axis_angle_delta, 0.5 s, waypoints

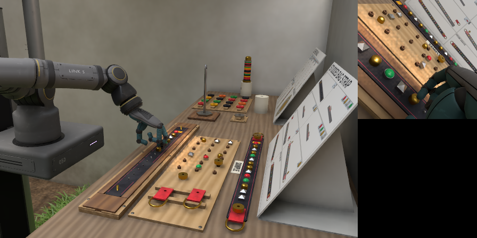R 429 31 808, 0 0 -100, 100 2 0, 17, tips 14 19 91, 14 59 92, 5 37 60. Base. Camera 778 -741 1140, -32 91 -28, 94 33 1

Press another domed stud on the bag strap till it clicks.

position: 0.1 0.0 -1.5; rotation: -0.18 0.98 0.13 0.1; gripper: 1.7; thumb: 0.0 0.0 0.0; index: 0.0 0.0 0.0; middle: 0.0 0.0 0.2
base: 0.0 0.0 0.0
